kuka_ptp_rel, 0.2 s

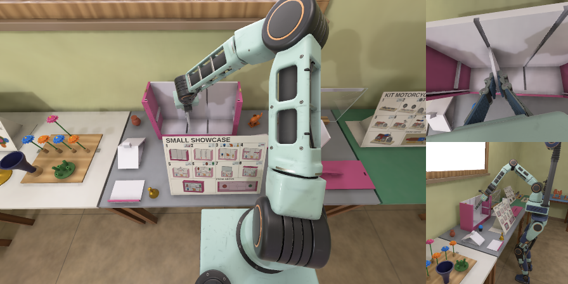R joints 9 52 48 106 79 -35 92, 605 258 204, 53 14 -84, 23 -97 -2, 7. Torso joints 406. Base. Camera -9 134 810, 56 -1 -83, -1 -100 0

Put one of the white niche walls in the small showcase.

PTP_REL {A1 -3.13, A2 0.69, A3 -0.36, A4 -1.59, A5 0.98, A6 -4.46, A7 5.13}
GRIP(0.4)
